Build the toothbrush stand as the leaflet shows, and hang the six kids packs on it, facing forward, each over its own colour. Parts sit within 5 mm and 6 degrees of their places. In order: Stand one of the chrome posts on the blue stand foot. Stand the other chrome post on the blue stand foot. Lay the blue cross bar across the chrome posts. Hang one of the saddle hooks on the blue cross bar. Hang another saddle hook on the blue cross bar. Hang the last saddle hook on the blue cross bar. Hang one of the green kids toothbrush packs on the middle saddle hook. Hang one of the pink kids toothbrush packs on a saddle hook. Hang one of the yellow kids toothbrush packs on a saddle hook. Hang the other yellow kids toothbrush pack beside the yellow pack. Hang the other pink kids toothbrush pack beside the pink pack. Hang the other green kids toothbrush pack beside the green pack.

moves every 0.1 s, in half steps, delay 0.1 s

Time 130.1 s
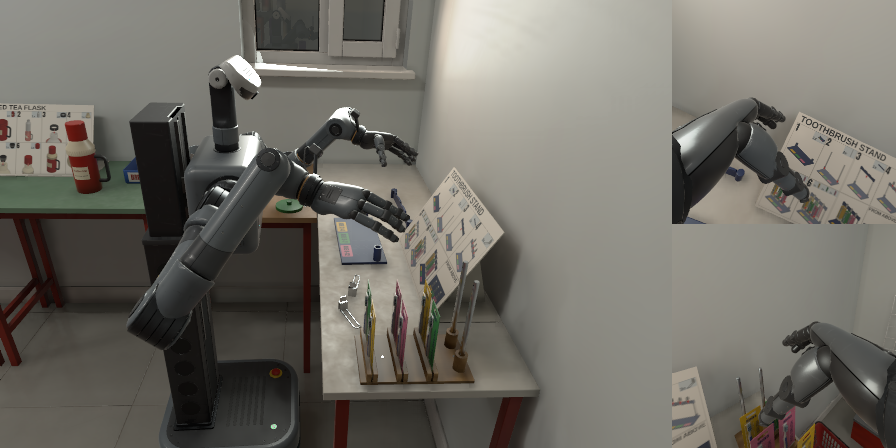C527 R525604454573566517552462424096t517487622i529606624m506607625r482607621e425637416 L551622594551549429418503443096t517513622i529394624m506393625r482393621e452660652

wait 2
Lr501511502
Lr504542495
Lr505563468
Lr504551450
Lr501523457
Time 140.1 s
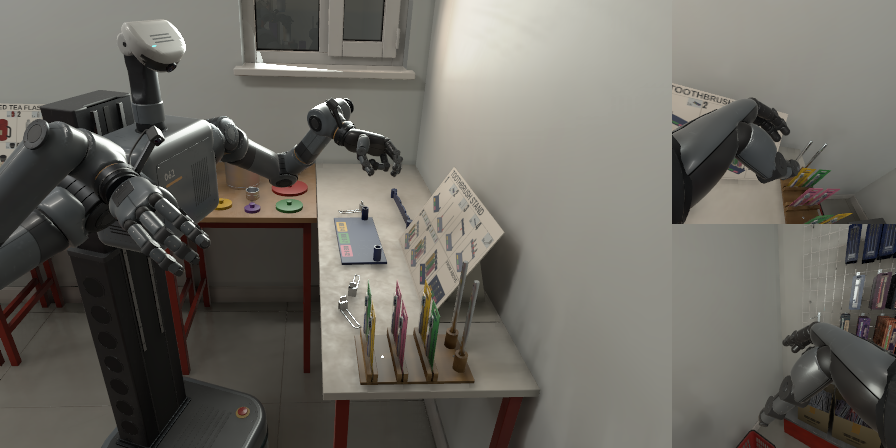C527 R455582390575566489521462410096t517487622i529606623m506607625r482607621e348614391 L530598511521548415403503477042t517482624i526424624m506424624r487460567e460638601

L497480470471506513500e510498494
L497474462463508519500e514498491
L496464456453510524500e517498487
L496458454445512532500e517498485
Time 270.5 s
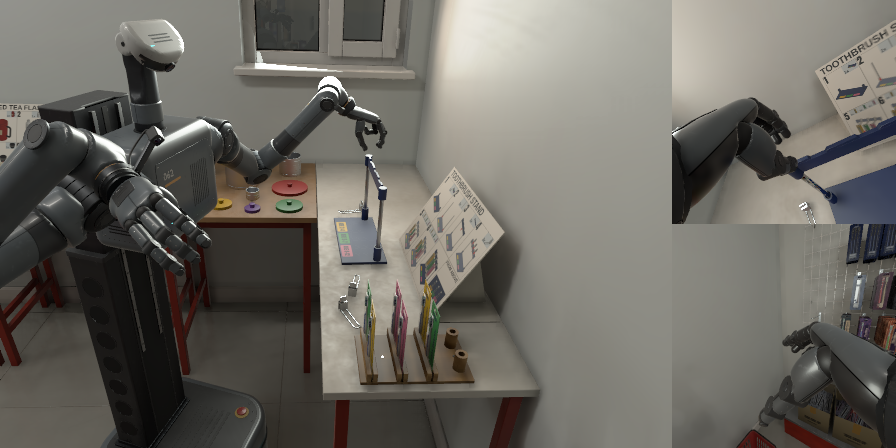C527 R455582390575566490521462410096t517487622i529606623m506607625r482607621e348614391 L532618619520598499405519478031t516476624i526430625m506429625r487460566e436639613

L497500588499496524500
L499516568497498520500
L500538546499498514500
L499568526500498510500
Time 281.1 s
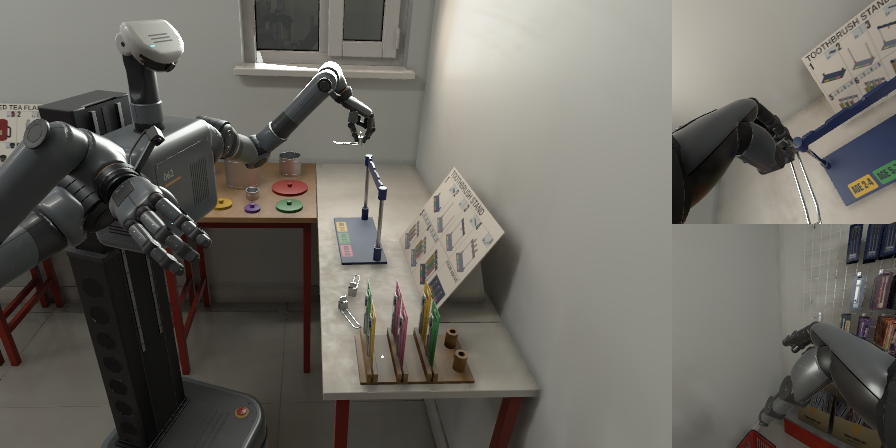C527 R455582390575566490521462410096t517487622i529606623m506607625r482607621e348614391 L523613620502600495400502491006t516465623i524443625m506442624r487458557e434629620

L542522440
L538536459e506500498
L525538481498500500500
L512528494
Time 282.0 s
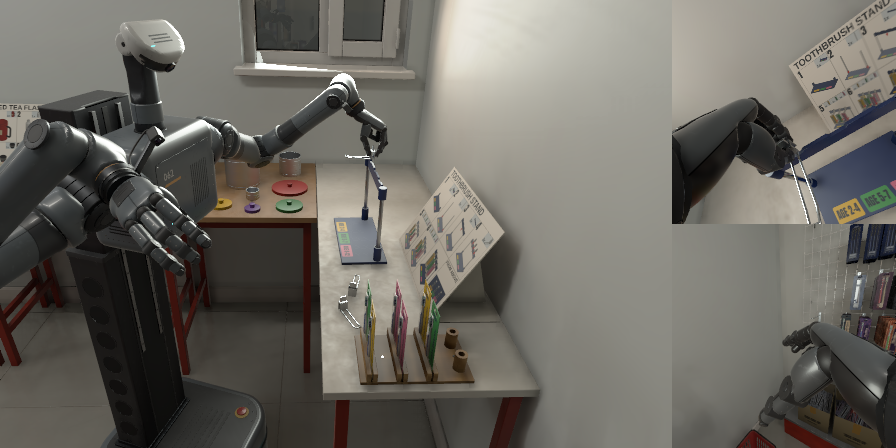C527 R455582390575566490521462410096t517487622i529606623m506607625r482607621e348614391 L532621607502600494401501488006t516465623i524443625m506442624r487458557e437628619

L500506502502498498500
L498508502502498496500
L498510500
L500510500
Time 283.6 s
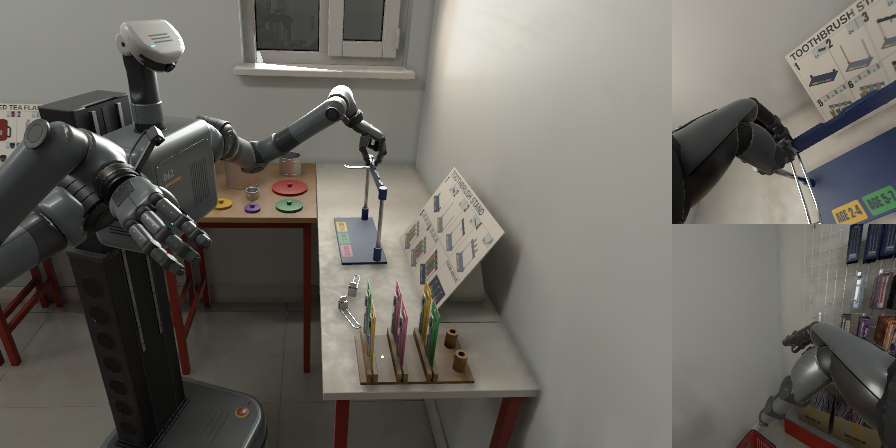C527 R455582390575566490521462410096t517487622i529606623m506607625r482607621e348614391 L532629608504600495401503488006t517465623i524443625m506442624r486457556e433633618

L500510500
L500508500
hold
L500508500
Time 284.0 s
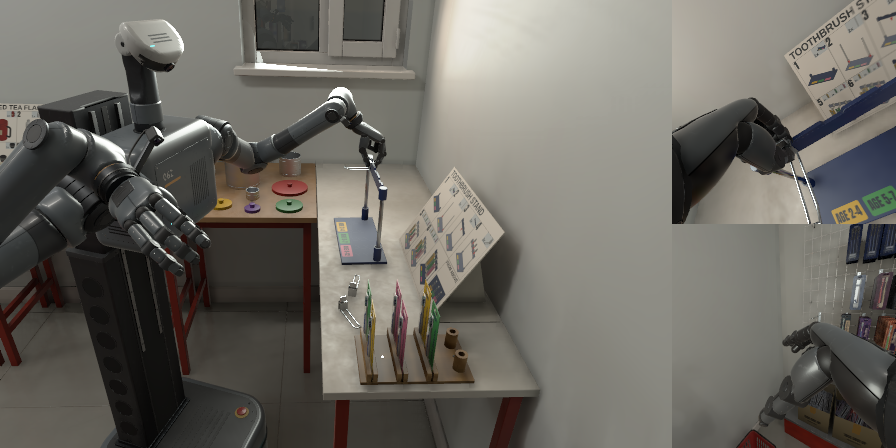C527 R455582390575566490521462410096t517487622i529606623m506607625r482607621e348614391 L532630607504600495401504488006t517465623i524443625m506442624r486457556e433634617

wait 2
Lt504481493i499512496m500509496
L502506500t500499500i500501500m500501500
Lt500501500i500499500m500499500
Lt500501500i500498500m500498500
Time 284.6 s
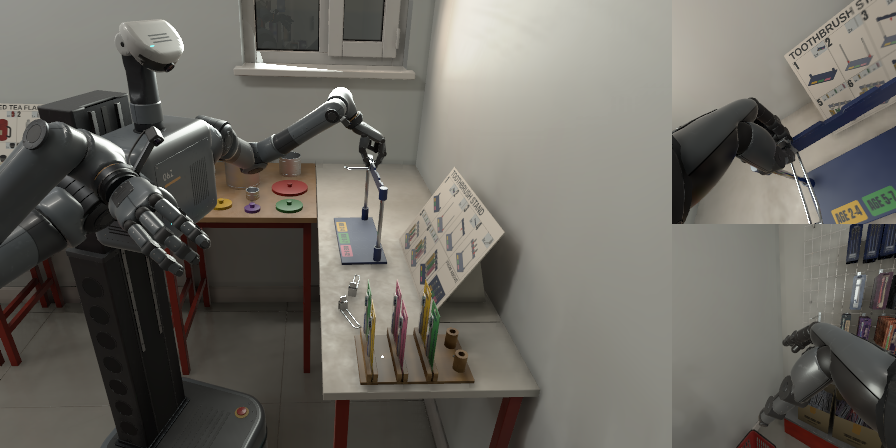C527 R455582390575566490521462410096t517487622i529606623m506607625r482607621e348614391 L532630607504600495401504488009t517467624i524442625m506442624r486457556e433634617

Lt500501499
Lt500502500i500497500m500497500
Lt500508500i501491499m500492500r500502504
Lt500510500i501490499m500491500r500503506
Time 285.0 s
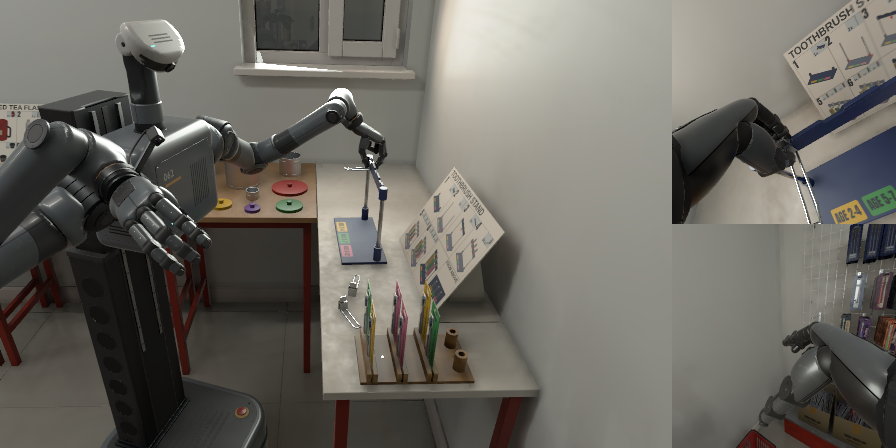C527 R455582390575566490521462410096t517487622i529606623m506607625r482607621e348614391 L532631607504600495401503488014t517469623i525439625m506439624r486457556e433634617

Lt500510500r500502508
Lt500503500i500497500
Lt500499500r500500504
hold
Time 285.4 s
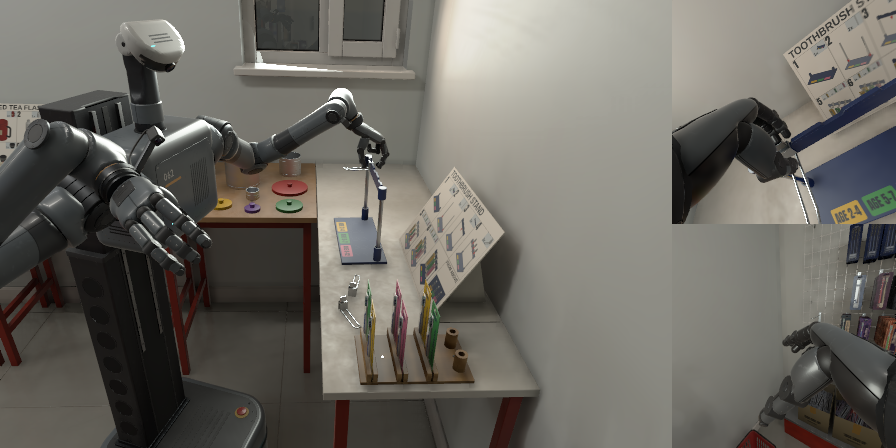C527 R455582390575566490521462410096t517487622i529606623m506607625r482607621e348614391 L532631607504600495401503488032t517478623i526430624m506431624r487460564e433634617

Lr500500502
hold
L500490500
L500470500
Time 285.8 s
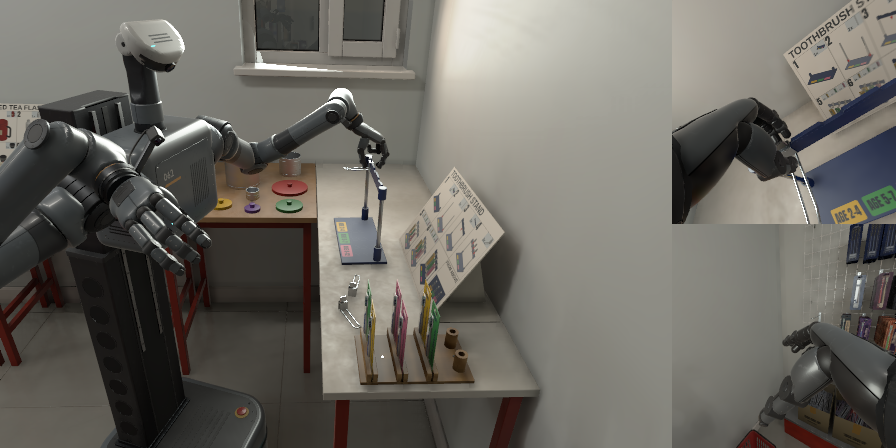C527 R455582390575566490521462410096t517487622i529606623m506607625r482607621e348614391 L532631607504600495401503488030t517476623i526430625m506430624r487460567e433634617

L500452500
L498444500
L498448500
L500460500
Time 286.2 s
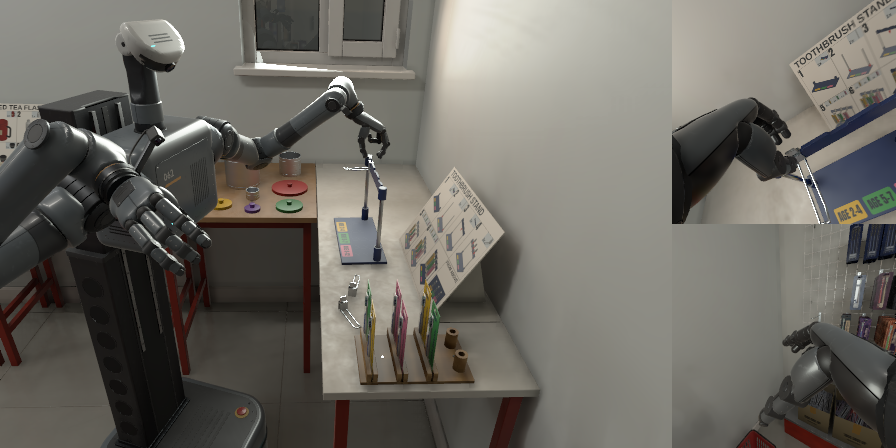C527 R455582390575566490521462410096t517487622i529606623m506607625r482607621e348614391 L532621607504600495401503488030t517476623i526430625m506430624r487460567e436630618

L500478500
L500490500
hold
hold
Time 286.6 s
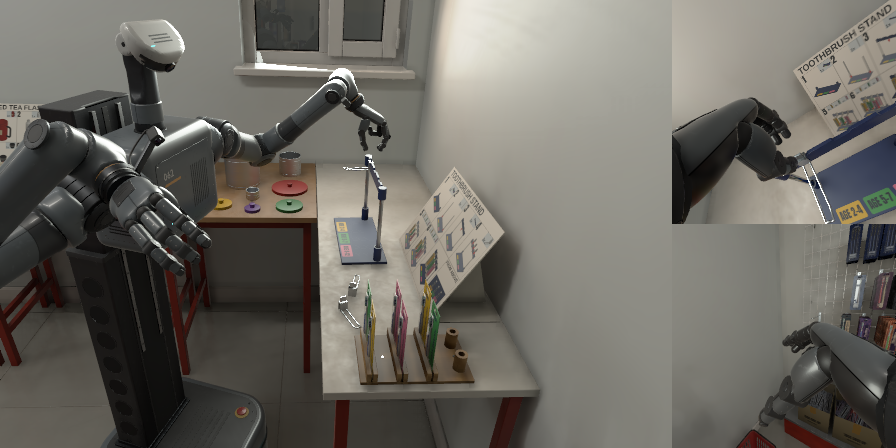C527 R455582390575566490521462410096t517487622i529606623m506607625r482607621e348614391 L532616607504600495401503488030t517476623i526430625m506430624r487460567e439627619

hold
R500498500
R500492500e500492500 L500502500e494494502
R500486500e500486500 Le490490500
R500482500e500480502 Le490490498
R500476500e498476502 L500502500e490490496
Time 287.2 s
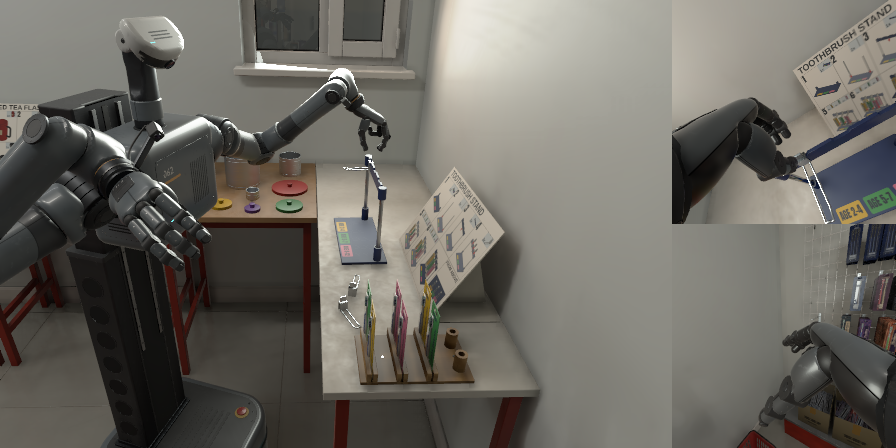C527 R455579390575566490521462410096t517487622i529606623m506607625r482607621e348612391 L532616607504600495401503488030t517476623i526430625m506430624r487460567e438626619

R500472500e500472500 Le488486496
R500468500e500468500 Le484482495
R500464500e500464500 Le484480495
R500460500e498460500 Le482480493
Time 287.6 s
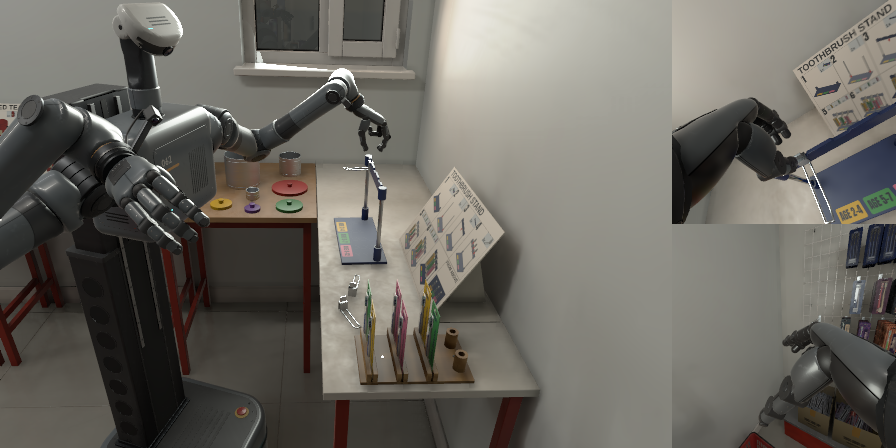C527 R455573390575566490521462410096t517487622i529606623m506607625r482607621e348606391 L532616607504600495401503488030t517476623i526430625m506430624r487460567e435623618

R498460500e498460500 L500502500e482478493
R500458500e500460500 Le482478493
R500458500e502460500 Le482476493
R500458500e500458500 Le482474493
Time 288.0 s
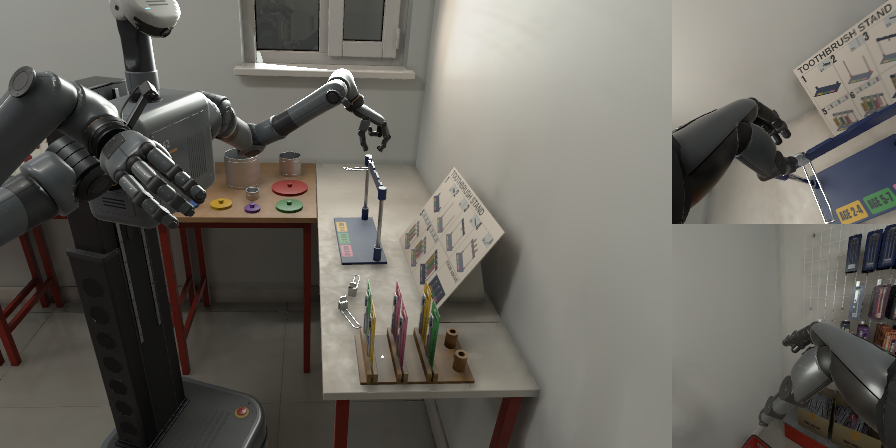C527 R455563390575566490521462410096t517487622i529606623m506607625r482607621e348597391 L532617607504600495401503488030t517476623i526430625m506430624r487460567e431618617

R500460500e498460500 Le482474493
R500462500e498460502 Le484474493
R500464500e498464502 Le486476493
R500468500e500468502 Le486478493
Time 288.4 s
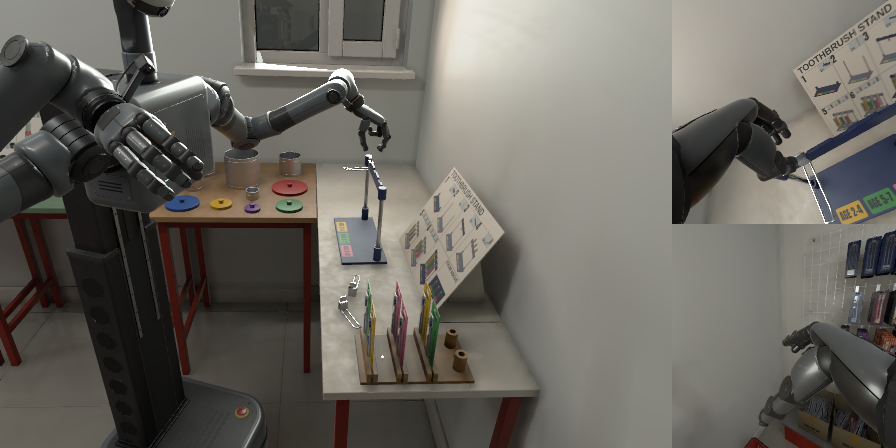C527 R455555390575566490521462410096t517487622i529606623m506607625r482607621e348588391 L532616607504600495401503488030t517476623i526430625m506430624r487460567e428612615

R500472500e500472500 Le488480494
R500476500e500478500 Le492484496
R500482500e500482500 Le494488498
R500486500e500490498 L500498500
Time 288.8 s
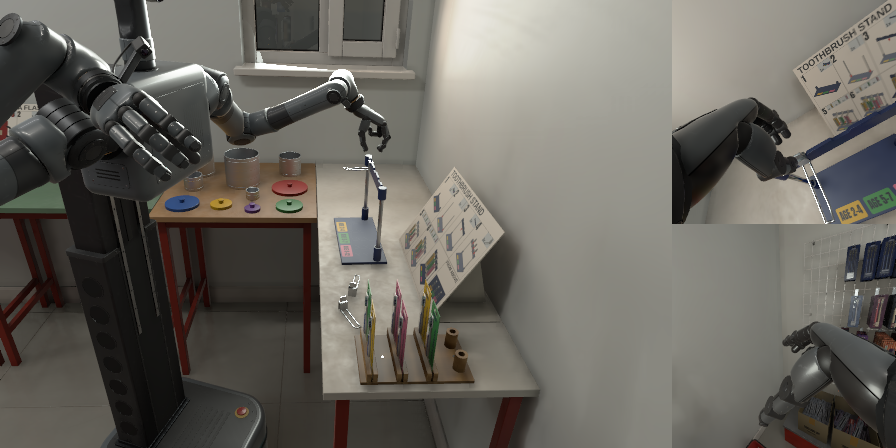C527 R455549390575566490521462410096t517487622i529606623m506607625r482607621e348582391 L532617607504600495401503487030t517476623i526430625m506430624r487460567e425608614

Re500492500
hold
hold
hold
L503494482504510496500t500501500i500499500m500499500
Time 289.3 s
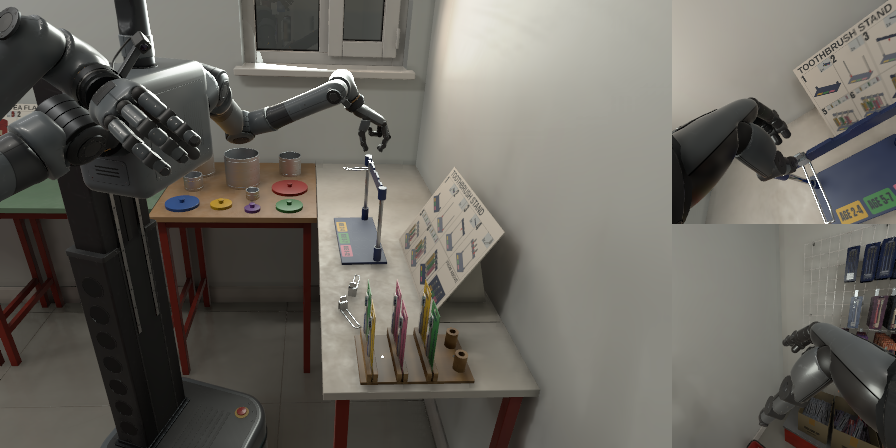C527 R455548390575566490521462410096t517487622i529606623m506607625r482607621e348580391 L532617607504600495401503487030t517476623i526430625m506430624r487460567e425607614

L507492462506520492500
L510490446508526490500
L512488436508532488500
L513490430509534486500
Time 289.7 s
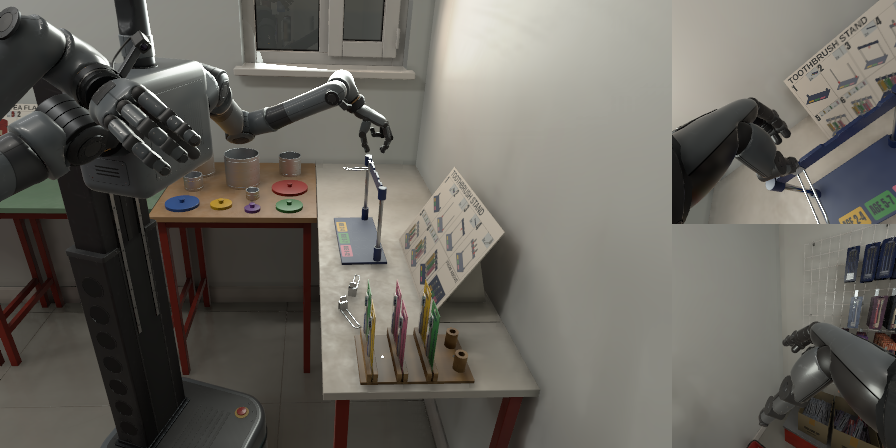C527 R455548390575566490521462410096t517487622i529606623m506607625r482607621e348580391 L534615601508600499400508500031t517477623i526429625m506430624r487460567e425607614

L513492430507534486500
L511494428506534488500
L509494428506534488500
L507498426507534486500
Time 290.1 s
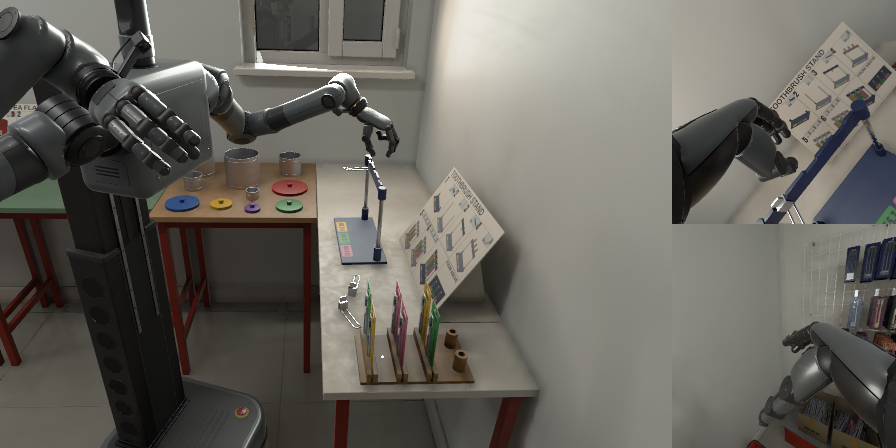C527 R455548390575566490521462410096t517487622i529606623m506607625r482607621e348580391 L537613585518598502405517526032t517477623i526429625m506430624r487460567e427607614

L505500424504534488500
L503504420504534490500
L501510418506536490500
L495518416508536492500
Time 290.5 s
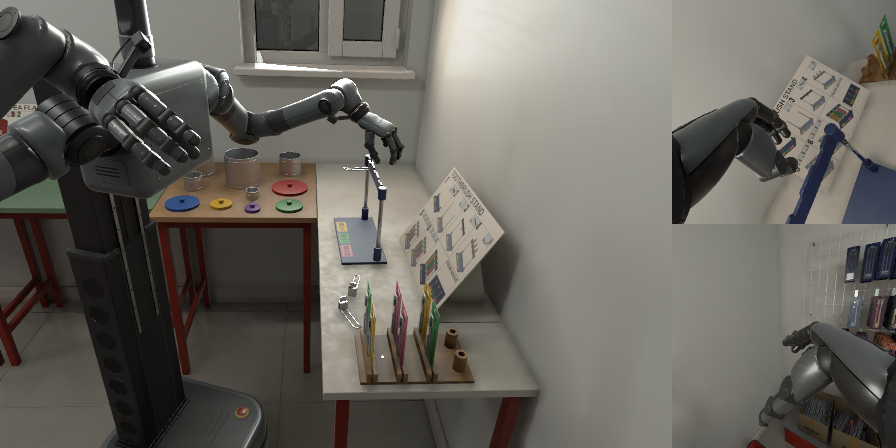C527 R455548390575566490521462410096t517487622i529606623m506607625r482607621e348580391 L538613568527596501417523551032t517477623i526429625m506430624r487460567e430607613

L491524412508534496500
L483534409510532498500
L478544407512530500500
L471550411512526500500
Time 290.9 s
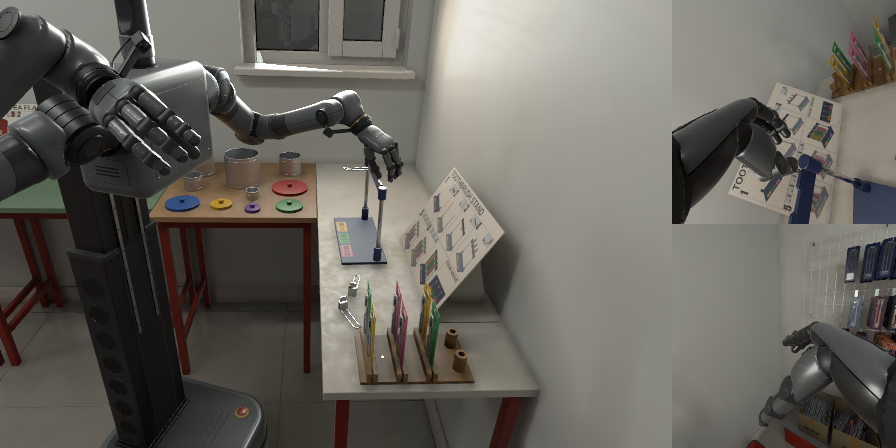C527 R455548390575566490521462410096t517487622i529606623m506607625r482607621e348580391 L536618548531595500434521572032t517477623i526429625m506430624r487460567e436607612

L467556413512522500500
L463560417510518500500
L461562420508514502500
L457566422508510502500
